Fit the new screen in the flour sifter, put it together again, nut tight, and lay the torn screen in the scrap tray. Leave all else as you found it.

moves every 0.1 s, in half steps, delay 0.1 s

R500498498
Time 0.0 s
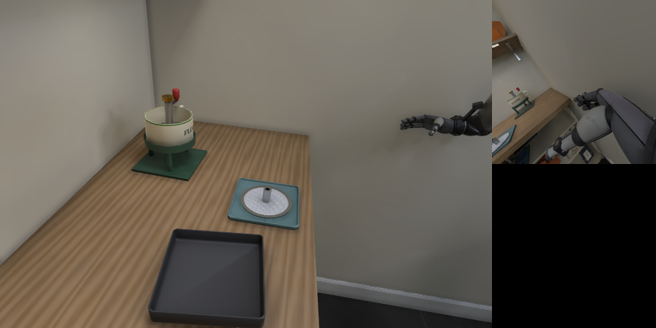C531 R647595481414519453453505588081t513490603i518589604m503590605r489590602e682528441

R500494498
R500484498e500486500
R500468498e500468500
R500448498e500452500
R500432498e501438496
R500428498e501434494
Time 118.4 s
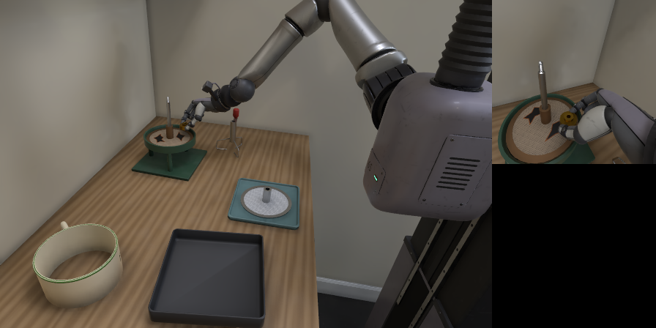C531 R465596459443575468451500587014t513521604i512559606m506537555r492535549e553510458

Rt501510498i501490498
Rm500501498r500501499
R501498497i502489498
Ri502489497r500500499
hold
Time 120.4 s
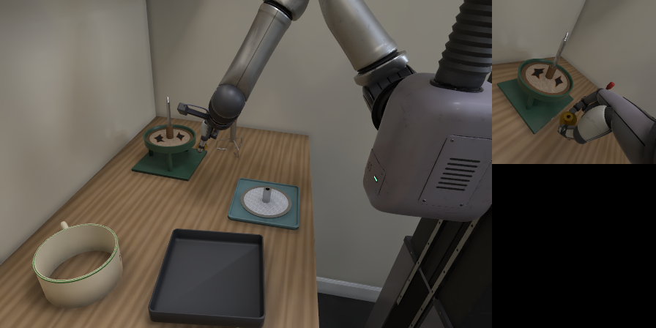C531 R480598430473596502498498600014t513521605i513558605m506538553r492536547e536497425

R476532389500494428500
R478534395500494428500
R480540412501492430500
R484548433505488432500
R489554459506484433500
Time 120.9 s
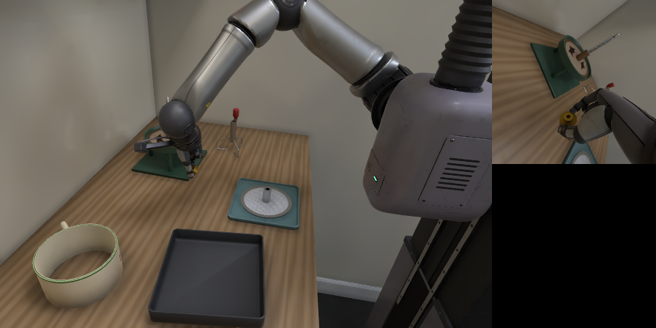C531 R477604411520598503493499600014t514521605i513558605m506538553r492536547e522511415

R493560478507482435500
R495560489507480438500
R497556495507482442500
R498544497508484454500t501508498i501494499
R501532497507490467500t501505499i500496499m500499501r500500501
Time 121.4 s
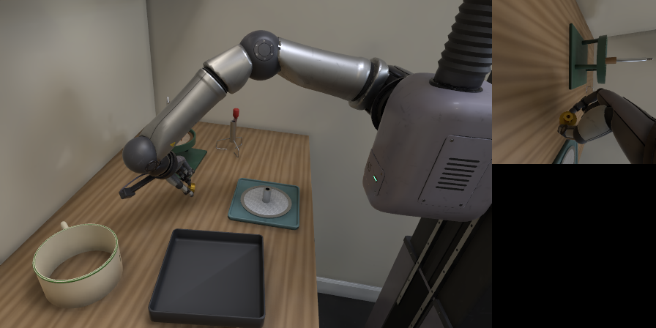C531 R476615407557581512481499598014t514521605i513558605m506538553r492536547e512533406

R501520497504494481500m500499502r500499502
R502510496502496489500m500499503r500499503
Rt500505499
hold
hold
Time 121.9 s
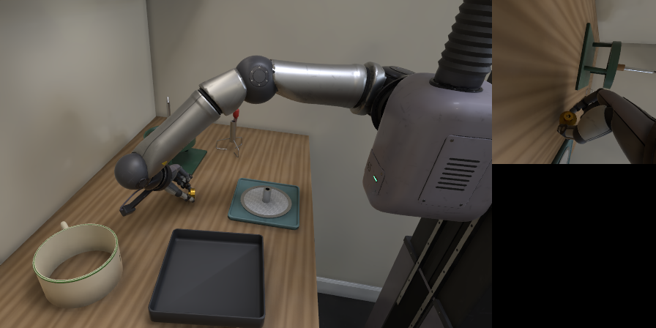C531 R476618407566573516477500597014t514521605i512559605m506537556r492535550e511543402

hold
R500502500501500494500
R501506497503500491500
R501510497502500489500
R501512497502500492500
R502508499501500494500t499505499i501495499m500500501
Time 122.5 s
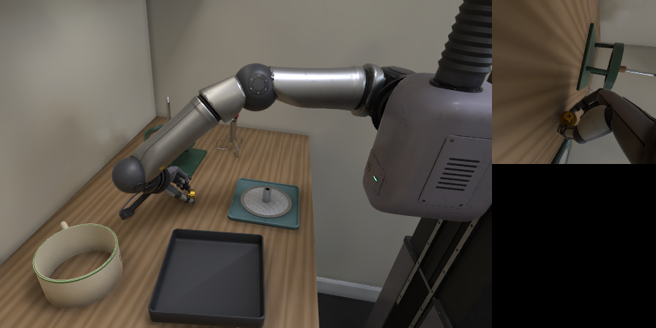C531 R476619407569570517477500597014t514521605i512559605m506537556r492535550e511546400

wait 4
Rt500502500i500497500
Rt501500500i500499500
Rt500499500i500501500
Rt500497500i500503500
Rt500496500i500504500
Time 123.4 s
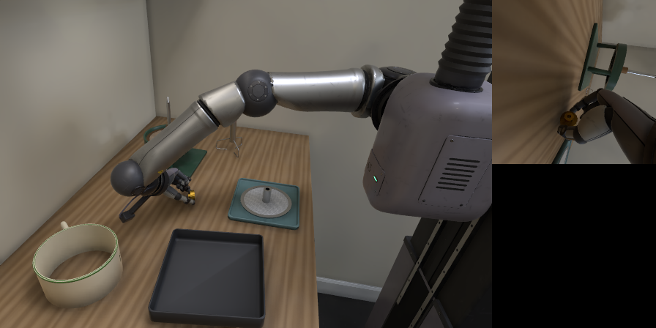C531 R476620407571569517477500597016t513520605i512560605m506537557r492535550e511549399

Rt500494500i500505500m500500501r500500501
Rt500496500i501503500m500500503r500499503
Rm500500504r500499504
Rm500500504r500499504
hold
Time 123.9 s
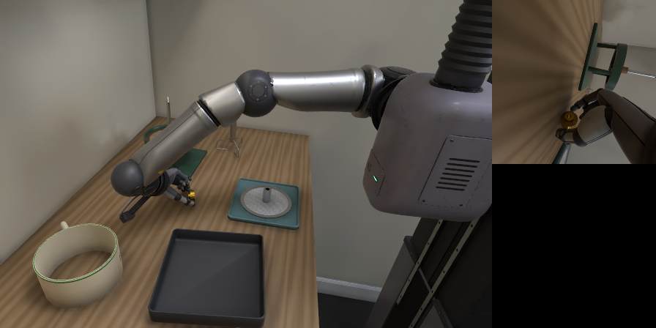C531 R476620407571569517477500597024t513514605i513565605m506537560r492534553e511549399

R502498499499500506500
R503498501497500514500
R506496501493500529500
R508494502490500546500
R510492501487500559500e515386543
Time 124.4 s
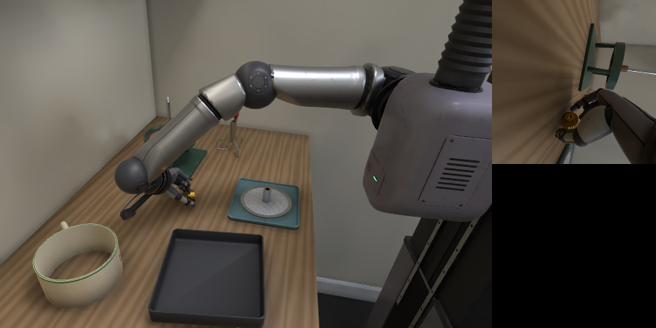C531 R476621407565574516476500597024t513514605i513565605m506537562r492534555e511545401

R512490499484500566500
R513490498483500569500
R514492500482500570500
R517494501482500570500
R517496501482500570500
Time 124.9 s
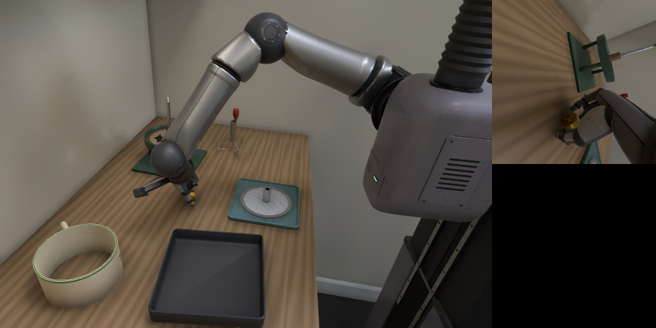C531 R477620408527596508476499597024t513514605i513565605m506537562r492534555e515525409

R516498499481500568500
R514498500481500568500
R514500500481500568500
R517502501482502570500
R517502501482502570500
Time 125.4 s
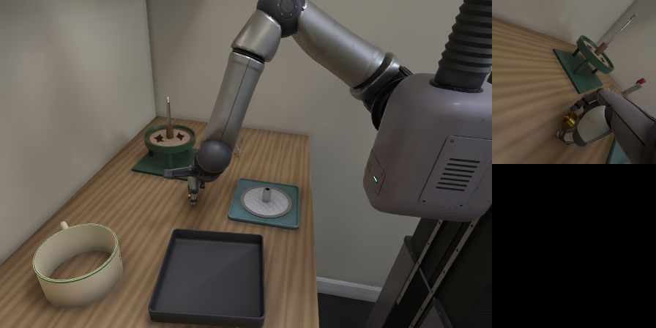C531 R477620408481598496476499597024t513514605i513565605m506537562r492534555e520513408

R514504500482502570500
R512504499482500570500
R511506498482498570500
R508506497481498565500
R507504496483498557500
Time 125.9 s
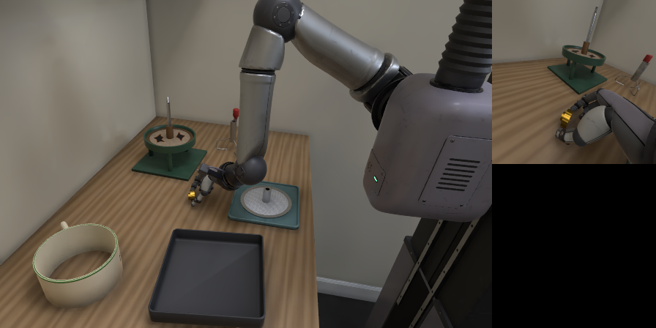C531 R479621408440579487477498597024t513514605i513565605m506537562r492534555e519515406

R506502494486500543500
R504500495492500527500
hold
hold
R502500499
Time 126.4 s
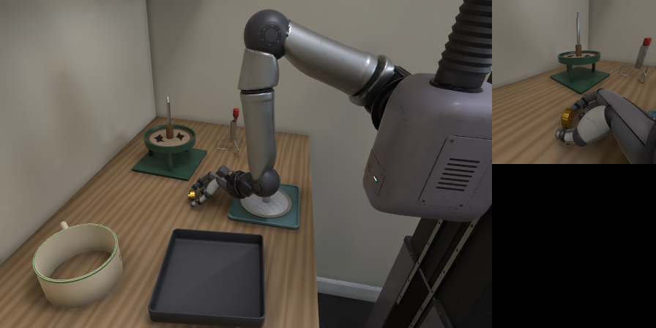C531 R479621407424562481476500597024t513514605i513565605m506537562r492534555e515524407

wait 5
R500498500
R500500500
hold
R500500500
hold
hold
Rt499505500i499495500
hold
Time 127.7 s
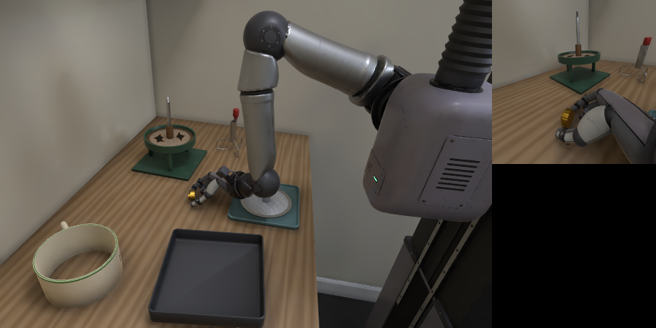C531 R479621408423562481477500597024t513514605i513565605m506537562r492534555e515524407

R502498499t500505500i500495500
Rt500505500i500494500
Rt500505500i500494500
Rt500501500i500499500
Rt500505499i501495499
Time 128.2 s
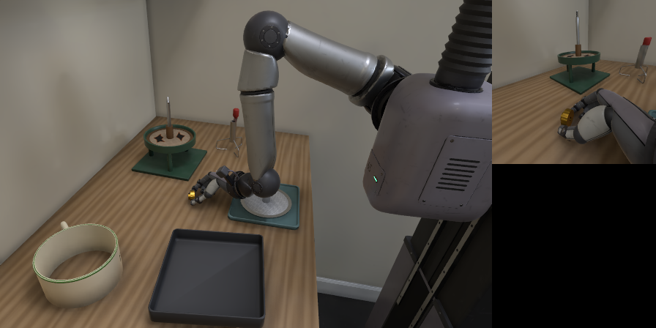C531 R479621408423562481477500597015t513520605i512559606m506537562r492534555e515524407

Rt501509497i502491497m500500498r500500498
Rt501510497i502489497m500500497
Rt501511497i501489497r500500497
Rm500500497
Rt501508499i501493499r500500498
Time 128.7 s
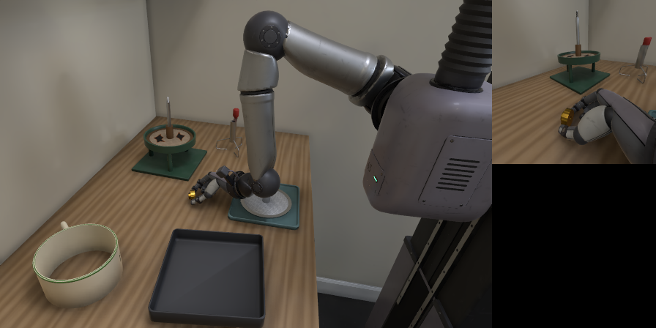C531 R479621408423562481477500597013t512521604i513557605m506537559r492534552e515524407

R502494499502500499500t501505499i501495499m500500497r500500498
R502490499501500497500r500501498
R501486497502500492500
R499484498504500485500i500495499
R497484499508500473500
